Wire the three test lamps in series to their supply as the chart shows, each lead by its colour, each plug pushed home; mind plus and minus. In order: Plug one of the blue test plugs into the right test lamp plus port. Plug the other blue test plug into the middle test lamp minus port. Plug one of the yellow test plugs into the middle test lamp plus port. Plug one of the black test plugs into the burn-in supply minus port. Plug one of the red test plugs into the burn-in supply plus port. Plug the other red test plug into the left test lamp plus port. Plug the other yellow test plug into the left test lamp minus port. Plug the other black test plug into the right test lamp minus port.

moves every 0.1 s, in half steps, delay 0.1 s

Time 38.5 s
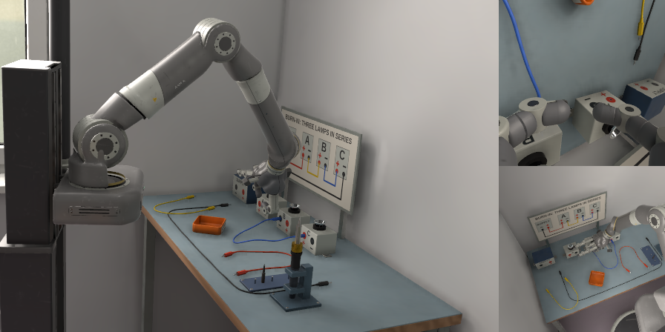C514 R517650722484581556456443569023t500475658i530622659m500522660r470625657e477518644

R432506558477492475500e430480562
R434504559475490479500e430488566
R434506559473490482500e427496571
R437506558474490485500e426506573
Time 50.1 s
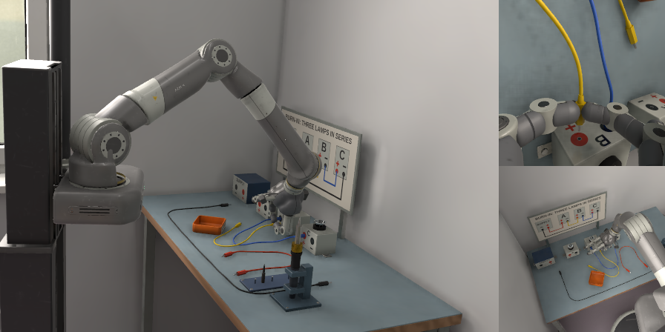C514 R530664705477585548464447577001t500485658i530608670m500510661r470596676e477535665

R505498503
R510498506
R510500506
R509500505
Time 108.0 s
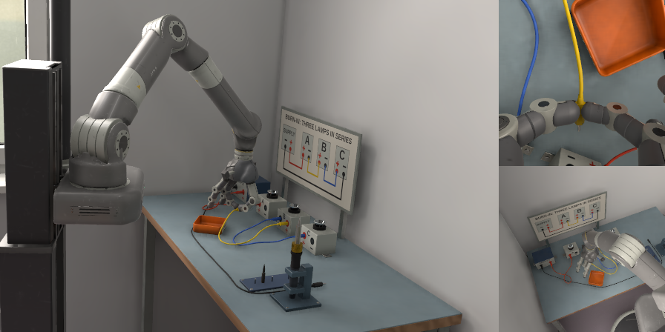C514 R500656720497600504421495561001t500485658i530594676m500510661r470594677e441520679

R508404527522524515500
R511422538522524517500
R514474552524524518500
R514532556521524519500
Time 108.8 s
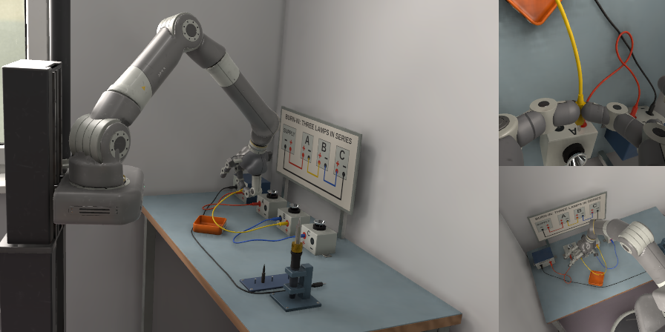C514 R504648736480590540452456576001t500485658i530594676m500510661r470594677e454520672

R540570523512512511500e566568510
R544536520506504506500e541552509
R528514511503502502500
hold
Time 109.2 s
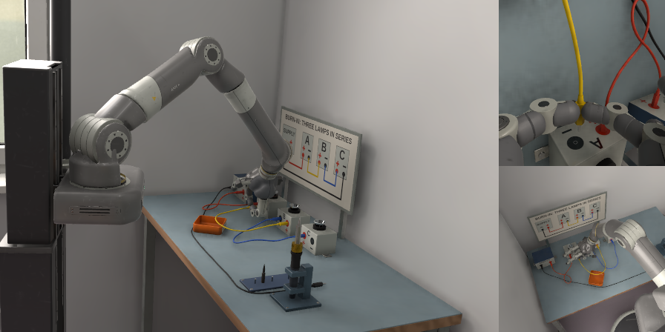C514 R513663742475583550465444575001t500485658i530594676m500510661r470594677e469536675

hold
hold
hold
hold
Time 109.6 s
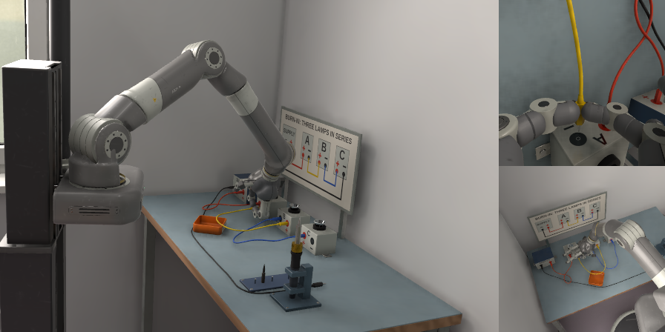C514 R513663742476583551465444575001t500485658i530594676m500510661r470594677e469536675

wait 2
R505500503
R510500506
R511500504
R510500503
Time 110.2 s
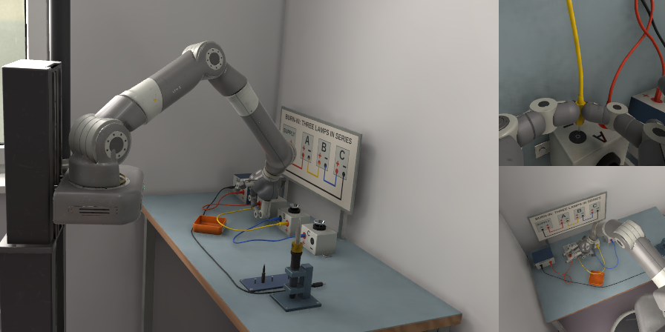C514 R514663743476583551465444575001t500485658i530594676m500510661r470594677e469537675

R510500503
R510500503
R510500503
R510498503
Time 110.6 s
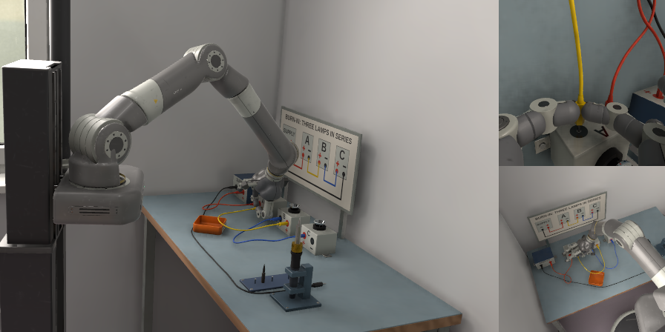C514 R517664743476583551465444575001t500485658i530594676m500510661r470594677e470538675

R511498504
R513498505
R514498503
R519496504
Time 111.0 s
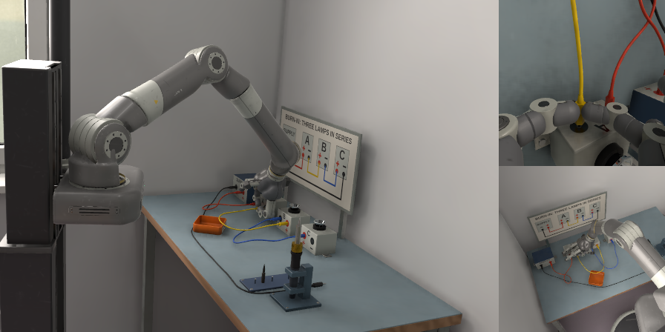C514 R518664744475583551465444575001t500485658i530594676m500510661r470594677e471539675

R520496505t500518488m500471476
R523496504
hold
Rm500471478
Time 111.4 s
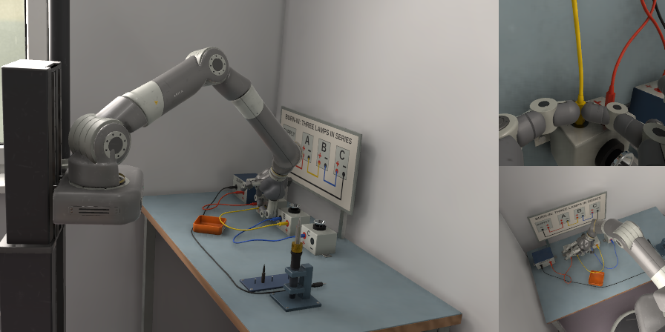C514 R519663745475583550465444575001t500486658i530594676m500510661r470594677e472541675

hold
hold
R506498501
R500500500
R498500499
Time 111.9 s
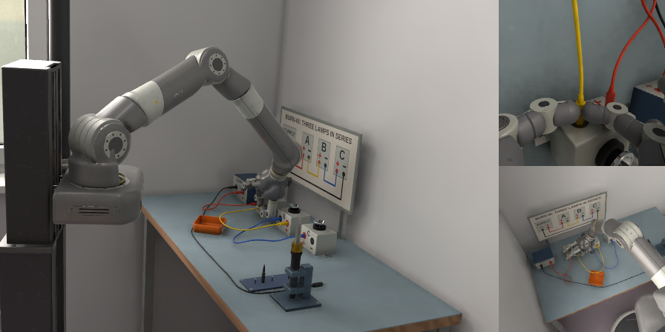C514 R519663745476583551465444575001t500486658i530594676m500510661r470594677e472540675

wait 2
Rt500510494m500484490
Rt500501500m500499500
R503500499t500498500m500501500
Rt500497500m500503500
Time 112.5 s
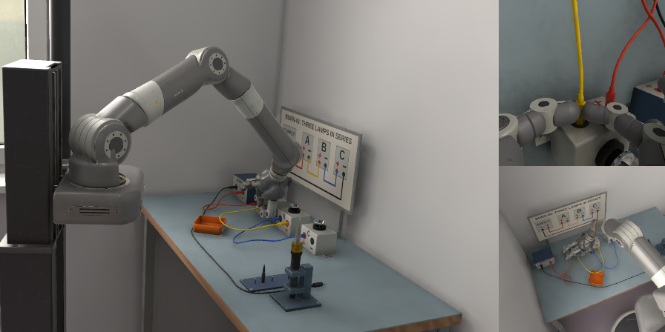C514 R519663744476583551465444575002t500485659i530594676m500510661r470594677e472540675

Rt500496500m500504500
R500500500t500492499i500509496m500509499r500509496
Rt500492499i500519490m500511499r500517491
Ri500520489m500508499r500523486
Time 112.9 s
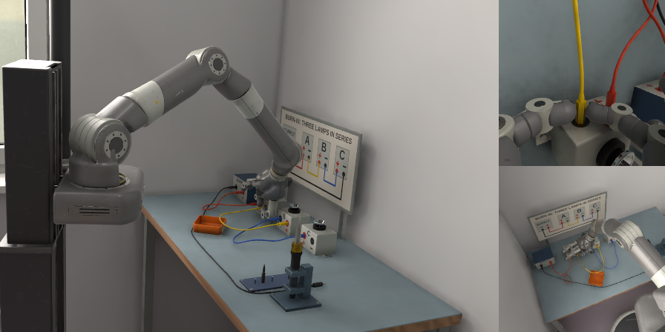C514 R520664744476583551465444575013t500480658i530598675m500516661r470598675e472540675

Rt500497500i500518488r500519486
Ri500513490r500513490
Ri500509492r500508493
Ri500506495r500505496
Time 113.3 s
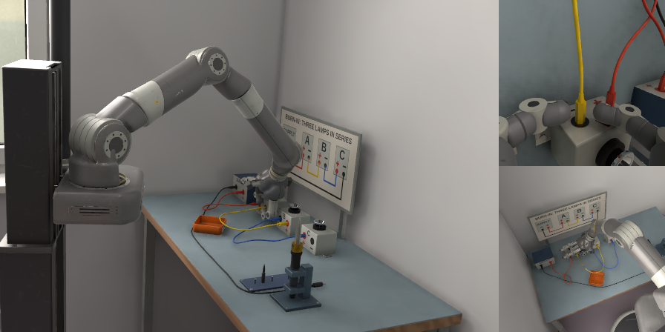C514 R519663744476583551465444575023t500476658i530621660m500522660r470621660e472540675

R498496499r500503497
R491478495
R483456486499500497500r500501499e473456491
R480440466499502490500e455430482
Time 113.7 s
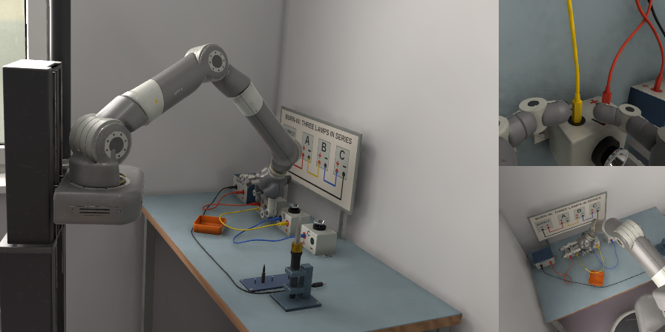C514 R518660744476583551465444575023t500476658i530624657m500522660r470624657e471538674

R486436444495506484500
R501454422493508480500
R515480409492508477500
R524498405491508476500e477456468
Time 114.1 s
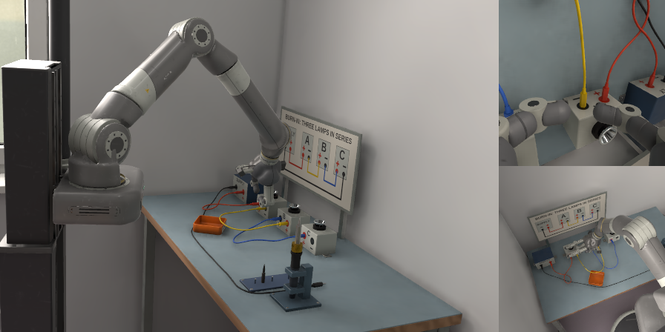C514 R517649730490587549461451578023t500476658i530624657m500522660r470624657e461521668

R529504404491508476500e482466471
R529506404492508477500e489472471
R531506405491508479500
R530506407489508482500
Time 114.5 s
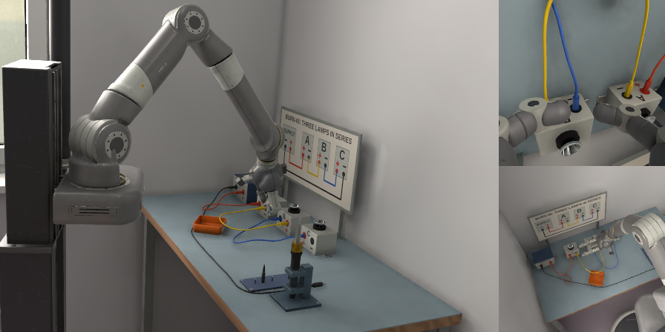C514 R525650705511590543459465584023t500476658i530624657m500522660r470624657e457511659

R530506407488508484500
R530504407487508486500
R531504405488506489500e505492480
R531504405488506493500
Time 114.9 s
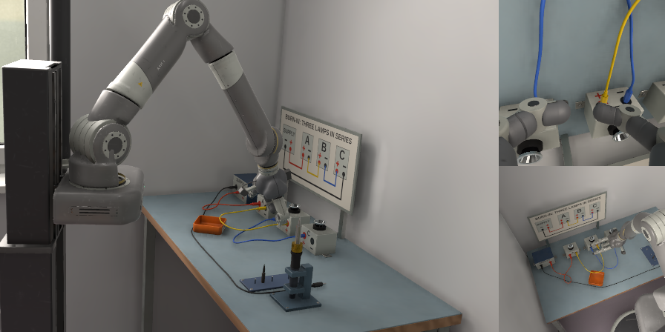C514 R531651687522591535460475588023t500476658i530624657m500522660r470624657e458509653

R532506408489506496500
R533506406487506499500
R533506406487504502500e517510498
R532506408487504506500
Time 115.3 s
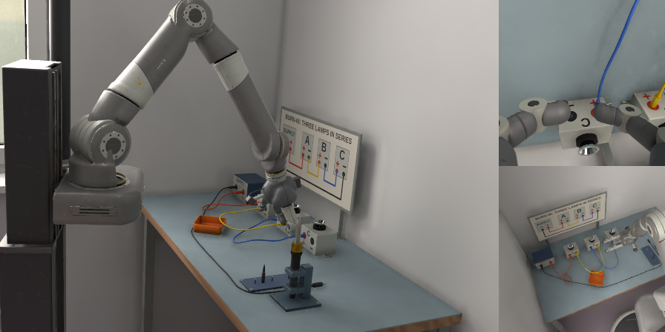C514 R539652663525593525463485592023t500476658i530624657m500522660r470624657e462509649

R534506409486504508500
R535508405485504510500
R535510405486504513500e538534510
R534512409487504515500e543542513
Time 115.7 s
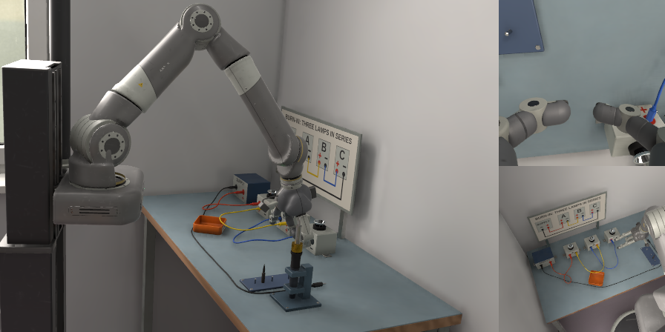C514 R546654644519597516466491594023t500476658i530624657m500522660r470624657e467513649

R534512409486504517500e550546505
R534514407487502518500e555552497
R534518411487502518500
R526526434489502515500
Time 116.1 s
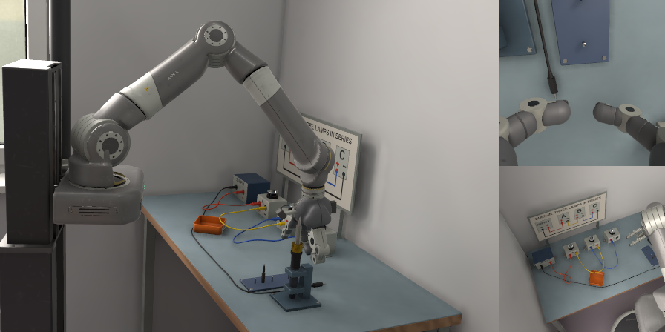C514 R553657623506600506469496595023t500476658i530624657m500522660r470624657e478523650

R516528461492502509500
R505518482
hold
hold
